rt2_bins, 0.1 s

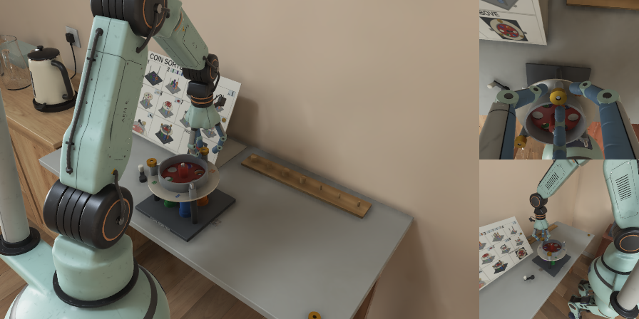R 415 115 157, -1 0 -100, -43 -90 1, 41, tips 0 -29 147, 25 14 146, -24 15 147. Base. Camera -310 -558 847, 64 48 -59, 61 -79 1

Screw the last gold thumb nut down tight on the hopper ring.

0 128 128 129 128 128 128 182 128 128 128 128 128 128 128 128 128 128 128 128
